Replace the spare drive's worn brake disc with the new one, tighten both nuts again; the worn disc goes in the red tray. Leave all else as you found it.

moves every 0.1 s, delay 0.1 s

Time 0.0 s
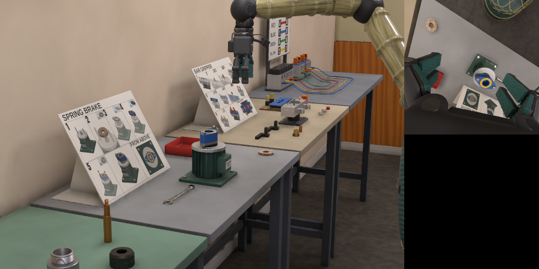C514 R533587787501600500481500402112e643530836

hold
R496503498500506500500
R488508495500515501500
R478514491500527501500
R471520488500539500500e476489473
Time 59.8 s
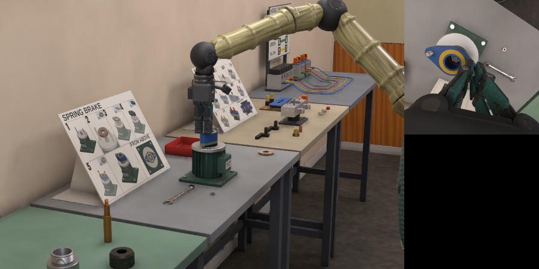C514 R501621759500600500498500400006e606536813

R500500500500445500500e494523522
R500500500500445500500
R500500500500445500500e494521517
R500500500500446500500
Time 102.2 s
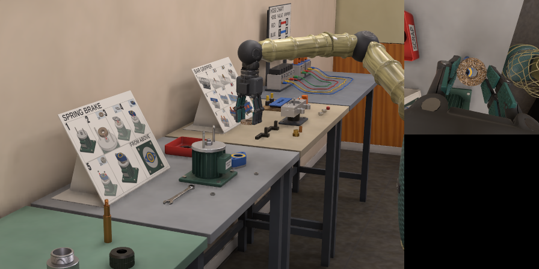C514 R536621810500600500585500447054e644564863

R471481461500496501500e466480475
R471485460499496501500e466483475
R470489460499496501500e465485473
R470494460500496500500e464488472
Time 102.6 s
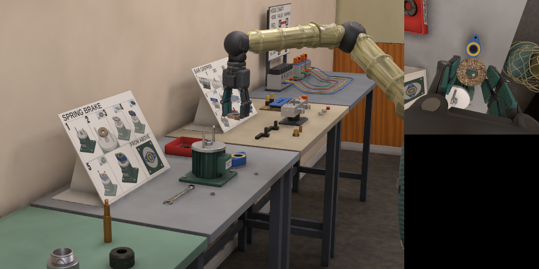C514 R525615795500600500587500451054e629556851

R469498459500496500500e464491471
R470501459500496501500e465494471
R472503462500497501500e468497473
R477505469500497501500e473499478
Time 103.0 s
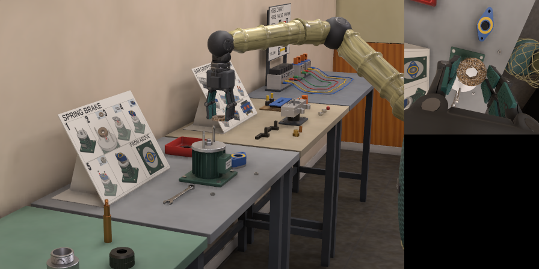C514 R510615775501600500590500457054e613553838

R482509477500497501500e480502484
R490513487
R496516495
R499516499
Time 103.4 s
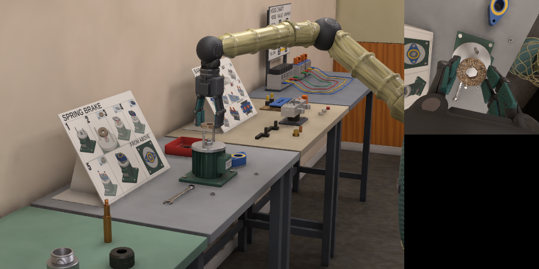C514 R505620768500600500591500459054e607554833

R500515500500499500500
R500510500
hold
hold
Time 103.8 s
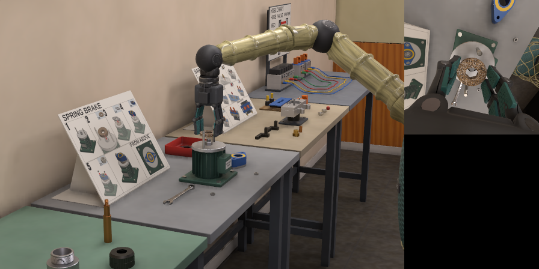C514 R505625768500600500592500460054e606555833

hold
R501505499
R501510500500501500500
R500510500e498506503
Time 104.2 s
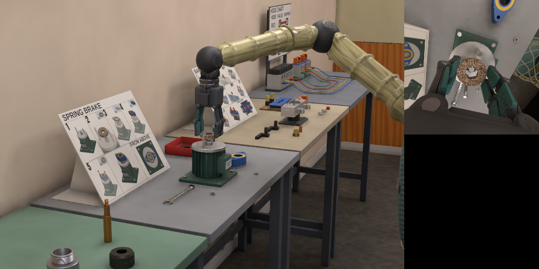C514 R505628768500600500591500460054e606556834

R500509499
R500509499
R500508500
R500507500
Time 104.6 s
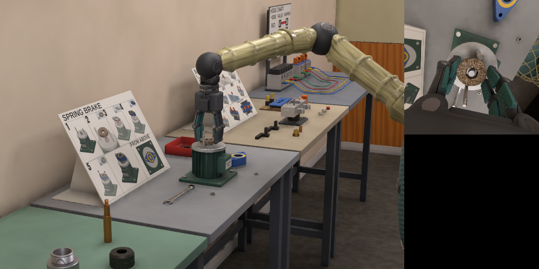C514 R505631768500600500591500459054e605557834

R500507500
hold
R500501499
hold
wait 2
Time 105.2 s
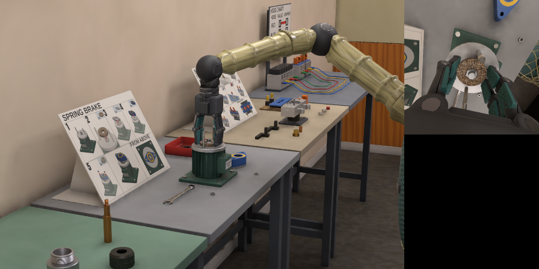C514 R505633768500600500591500460054e605558834

R500500500500500500518
hold
hold
hold
hold
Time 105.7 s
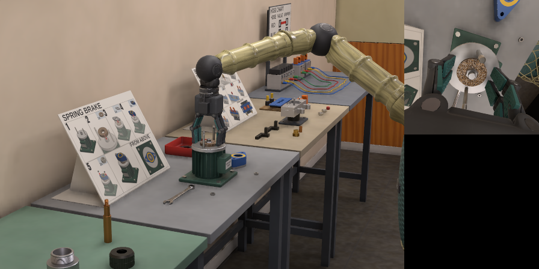C514 R505633768500600500591500460072e605558834

hold
R500489499
R500478499
R501470499e505492498
R502469500e505493499
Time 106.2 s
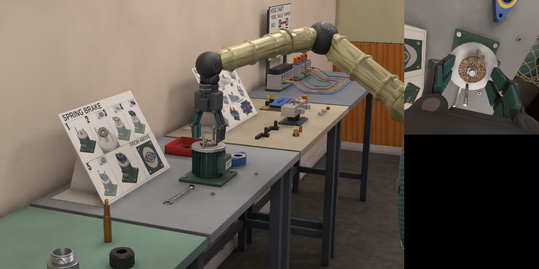C514 R505627768500600500591500460072e606555834

R502475503
R505481507
R514486518
R522490529500500500503
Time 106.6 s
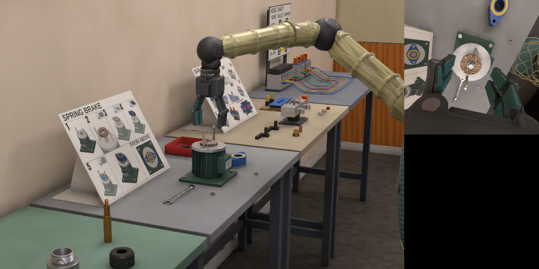C514 R508616772500600500591500460072e611552836

R528495538e532506530
R530498541e535510533
R530504541500499499500e535512531
R529510539500499499504e534514529
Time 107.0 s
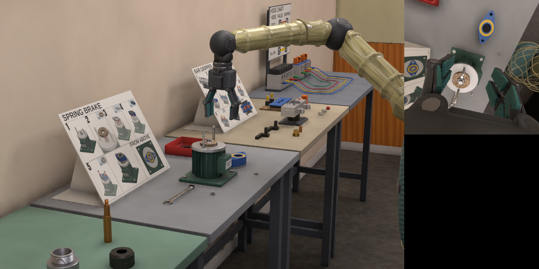C514 R519615787499600500591501460075e626556849

R525521534e529517527
R521532529e523519523
R515542521e515521519
R510547513500500500503e508521514
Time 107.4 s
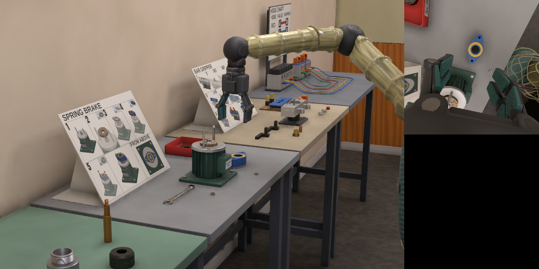C514 R529626802500600500592500460079e636564860

R505546507e502518510
R503541503e498515506
R502531500e496510503
R500520500e497507502
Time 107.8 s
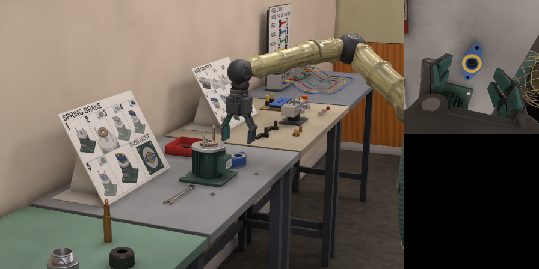C514 R531646805500600500592500460082e636571863

R500509500e499503501
Re499501500
hold
hold
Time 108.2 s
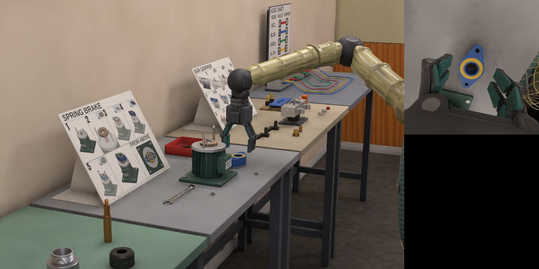C514 R531648805500600500592500460082e636572863

R500509499501499500494
R500519499
R500524499
R500523499e496510502
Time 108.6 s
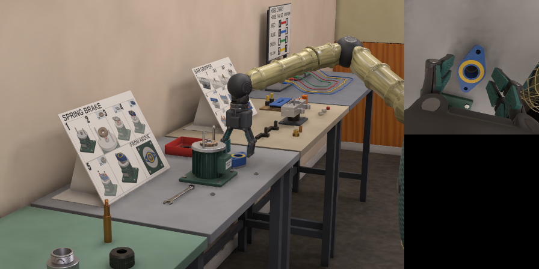C514 R531655805500600500592500461076e634573863

R500518500e497510503
R500513500
R500506499
R500502499500500500497
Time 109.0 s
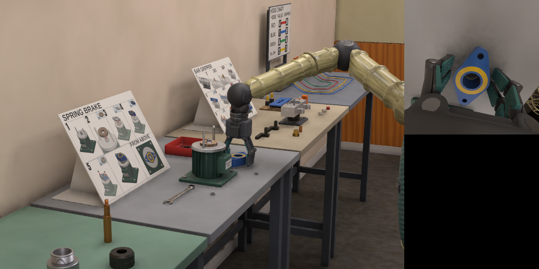C514 R531662805500600500592500461076e633576864

R500500500500500500497
hold
hold
R500499499
hold
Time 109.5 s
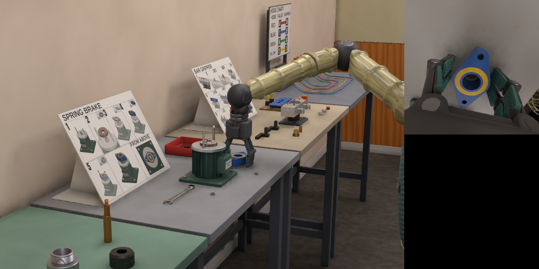C514 R531662805500600500592500461073e633576864

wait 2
R500499500500500500460
R500499500500500500460
R500500499500500500460
R500500499500500500460
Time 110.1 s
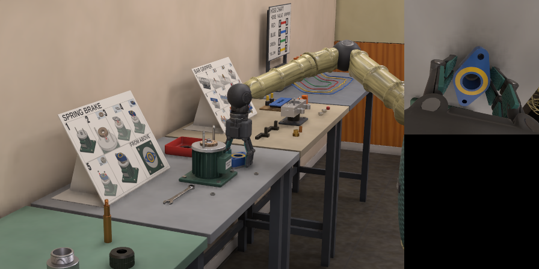C514 R531661805500600500592500461053e633576864

R500500499500500500490
R501500499500500500490
R501500499500500500490
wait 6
R500491500
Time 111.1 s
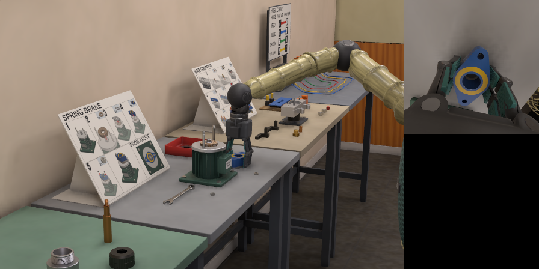C514 R531661805500600500592500461053e633576864

R500480500
R500464499
R500450498e507486497
R500445497e506486496
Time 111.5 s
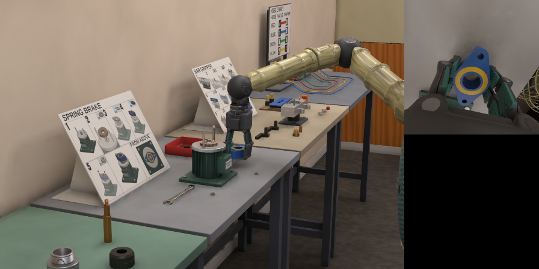C514 R531649805500600500592500461053e635572863

R499446496
R496448493
R493448489
R488452482e488480484
